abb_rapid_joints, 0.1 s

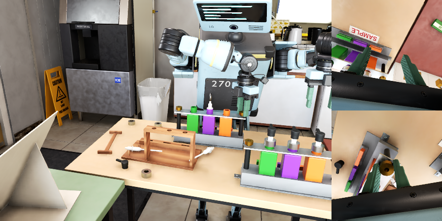R joints 141 10 -104 106 109 -75 148, 405 18 155, 0 0 -100, 85 53 0, 26. L joints 136 40 -91 85 -78 101 -135, 560 250 251, 0 0 -100, 2 100 0, 62. Torso joints 384. Base. Camera 1571 -187 576, -94 -9 -34, -10 99 0
T_ROB_R: MoveAbsJ [141.1,10.0,-104.5,105.8,109.2,-74.7,148.1], vmax, fine, tool0;
T_ROB_R: g_MoveTo 26.4;
T_ROB_L: MoveAbsJ [135.7,40.2,-91.1,84.8,-77.7,101.1,-135.3], vmax, fine, tool0;
T_ROB_L: g_MoveTo 61.6;
Set_torso [383.5];
Set_base [0.0,0.0,0.0];

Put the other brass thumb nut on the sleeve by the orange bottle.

T_ROB_R: MoveAbsJ [143.1,9.5,-106.7,105.7,110.9,-72.5,164.2], vmax, fine, tool0;
T_ROB_R: g_MoveTo 22.4;
T_ROB_L: MoveAbsJ [135.7,40.2,-91.1,84.6,-77.7,101.1,-135.4], vmax, fine, tool0;
Set_base [-0.1,-0.1,0.0];
